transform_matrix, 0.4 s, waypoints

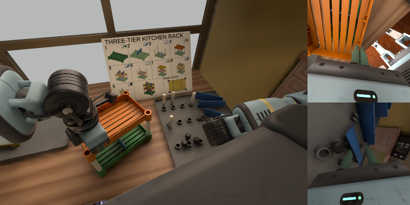R 286 -456 41, 21 -73 -65, 41 -54 73, 40. L 352 30 161, 1 0 -100, -95 -30 -1, 2. Base. Camera 106 -33 545, 64 -29 -71, -41 -91 0
right matrix: 0.887 0.411 0.210 0.286 0.423 -0.542 -0.727 -0.456 -0.185 0.733 -0.654 0.041; gripper: 0.040
left matrix: 0.303 -0.953 0.009 0.352 -0.953 -0.303 -0.005 0.030 0.007 -0.008 -1.000 0.161; gripper: 0.002
base: 0.000 0.000 0.000

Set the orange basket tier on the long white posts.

right matrix: 0.886 0.412 0.212 0.287 0.425 -0.541 -0.726 -0.460 -0.185 0.733 -0.655 0.040; gripper: 0.024
left matrix: 0.302 -0.953 0.016 0.352 -0.953 -0.302 -0.009 0.030 0.013 -0.013 -1.000 0.160; gripper: 0.000
